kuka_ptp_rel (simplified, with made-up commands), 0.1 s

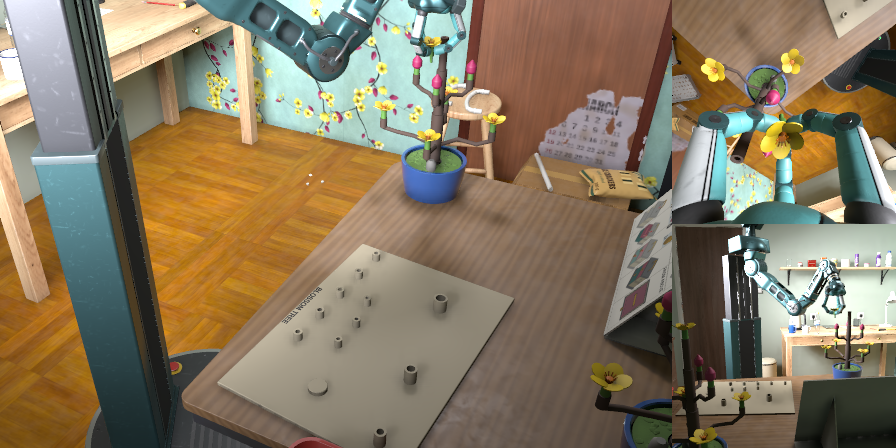R joints -23 44 104 -24 -112 -161, 543 156 352, 0 0 -100, -98 21 0, 6, tips 0 -14 135, 9 5 136, -8 5 137. Torso joints 725. Base. Camera 248 -1156 824, 7 83 -55, 100 -8 0

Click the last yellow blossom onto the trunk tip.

PTP_REL {A1 -0.71, A2 3.08, A3 -3.86, A4 1.40, A5 1.00, A6 -0.73}
GRIP(0.0)
